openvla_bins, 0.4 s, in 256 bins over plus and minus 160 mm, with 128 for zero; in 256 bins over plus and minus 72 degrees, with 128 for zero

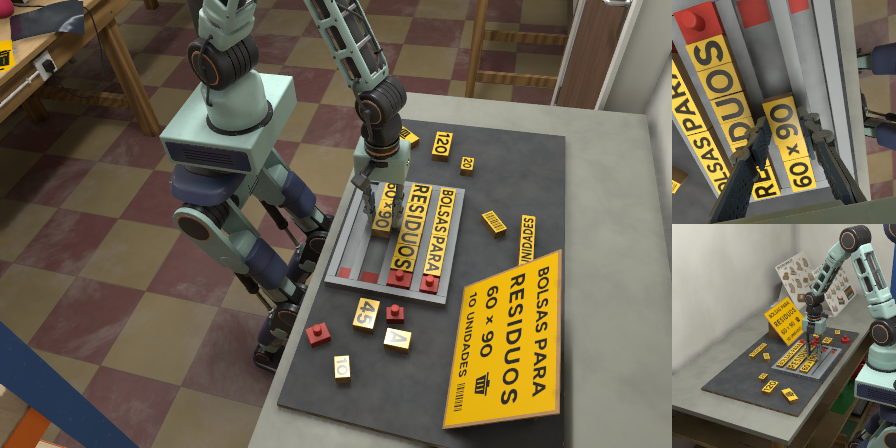R 98 -19 1077, 8 66 75, -96 -15 24, 37. Base. Camera 869, -8 -66 -75

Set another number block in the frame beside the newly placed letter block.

128 132 132 128 128 128 51 128 128 128
